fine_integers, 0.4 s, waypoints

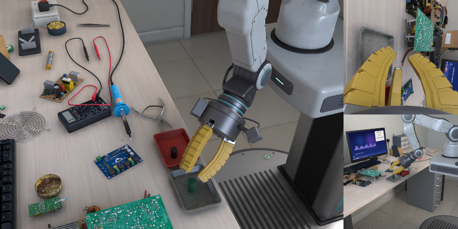R 435 230 65, 69 42 -60, 51 31 80, 28. Camera 631 697 645, -24 -72 -65, -95 31 0
43533,22966,6494,12062,21556,10802,2805

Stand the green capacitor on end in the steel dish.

42463,22307,11227,12871,22968,8958,5904
